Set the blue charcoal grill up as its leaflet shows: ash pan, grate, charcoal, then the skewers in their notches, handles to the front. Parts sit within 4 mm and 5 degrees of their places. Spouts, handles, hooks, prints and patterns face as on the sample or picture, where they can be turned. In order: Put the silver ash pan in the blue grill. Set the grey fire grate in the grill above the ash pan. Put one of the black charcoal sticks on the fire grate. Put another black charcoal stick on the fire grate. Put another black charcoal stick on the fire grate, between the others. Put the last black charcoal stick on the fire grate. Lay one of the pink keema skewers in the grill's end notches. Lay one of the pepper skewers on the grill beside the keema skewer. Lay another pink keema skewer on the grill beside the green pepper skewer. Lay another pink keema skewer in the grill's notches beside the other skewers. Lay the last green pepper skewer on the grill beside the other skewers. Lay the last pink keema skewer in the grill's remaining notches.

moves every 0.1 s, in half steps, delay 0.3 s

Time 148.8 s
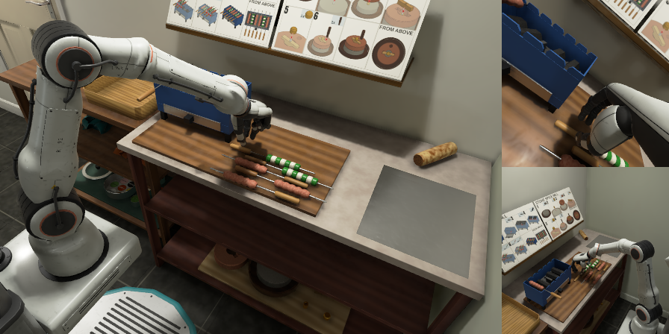C541 R501684497501600506544494590024t521543676i534589678m509590678r486557594l470555584e419571407

R497496499
hold
R497498499
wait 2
R497518499
R497538497501500497500
R498548494
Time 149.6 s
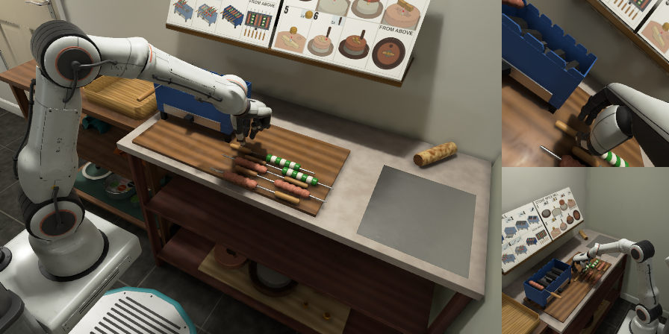C541 R501684497501600506544494590024t521543676i534589678m509590678r486557594l470555584e419571407

R498544494
R499534496
R499522498
R499510498
R497502499
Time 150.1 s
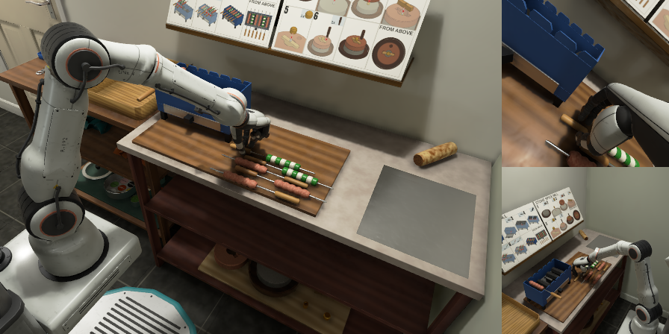C541 R501694497502600506544493590024t521543676i534589678m509590678r486557594l470555584e422573409

Rt501500500
hold
Rt501501500i500498500m500498500
Rt501503500i500496500m500496500
Ri500496500m500496500
Rt501504500i500495500m500496500
Ri500495500m500496500
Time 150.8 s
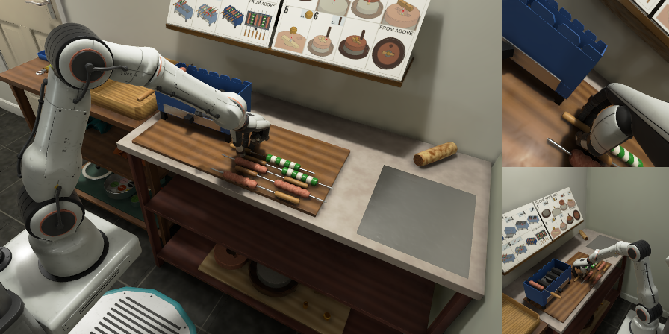C541 R501696497503600506544493590023t521544676i534588678m509588678r486557594l470555584e423574410

Rt500505500i500495500m500495500
Rt500505500i500495500m500495500
Rt501502500i499499500m501500500
Rt502514496i498495498m500496497r500501498l500500499
Rt503526491i497489495m499490494r500500496l500500496
